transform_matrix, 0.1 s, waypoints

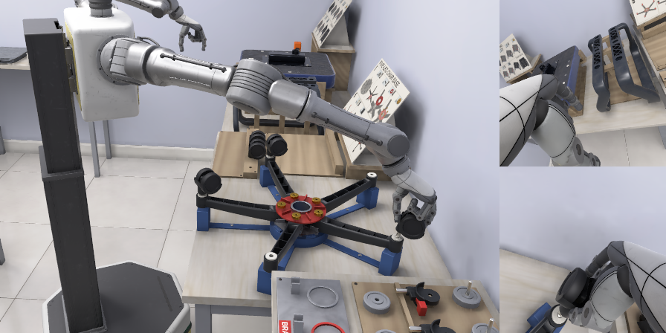R 663 -728 949, -3 3 -100, 71 -70 -4, 29, tips 14 21 134, 17 83 135, 7 48 68, -11 46 60. L 486 519 1093, 0 0 -100, -100 0 0, 53, tips 11 -4 134, 17 -98 136, 7 -47 80, -11 -44 71. Base. Camera -138 -1511 1620, 36 81 -46, 92 -39 4
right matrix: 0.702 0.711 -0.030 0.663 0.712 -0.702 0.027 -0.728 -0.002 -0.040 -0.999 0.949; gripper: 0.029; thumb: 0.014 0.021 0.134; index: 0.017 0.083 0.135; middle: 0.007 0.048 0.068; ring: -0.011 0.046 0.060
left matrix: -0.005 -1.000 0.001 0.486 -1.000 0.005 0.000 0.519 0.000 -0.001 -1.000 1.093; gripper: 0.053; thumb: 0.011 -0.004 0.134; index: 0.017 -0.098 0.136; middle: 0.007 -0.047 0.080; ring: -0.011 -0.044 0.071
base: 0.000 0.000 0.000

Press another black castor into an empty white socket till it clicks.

right matrix: 0.702 0.711 -0.021 0.663 0.712 -0.702 0.021 -0.728 0.000 -0.030 -1.000 0.949; gripper: 0.014; thumb: 0.019 0.061 0.120; index: 0.021 0.045 0.123; ring: -0.011 0.045 0.061
left matrix: 0.000 -1.000 0.004 0.486 -1.000 0.000 -0.004 0.519 0.004 -0.004 -1.000 1.093; gripper: 0.054; thumb: 0.010 -0.004 0.134
base: 0.000 0.001 0.000
